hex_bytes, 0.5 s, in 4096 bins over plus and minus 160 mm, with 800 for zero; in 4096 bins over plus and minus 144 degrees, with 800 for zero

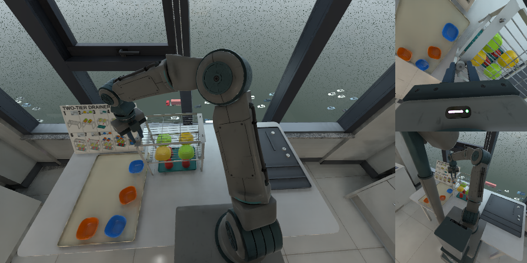R -258 491 399, 0 100 0, 66 0 75, 28. Base. Camera 790, 0 75 66, 100 0 0

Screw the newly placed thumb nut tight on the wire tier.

8038028017FE8007FFFFF800800800
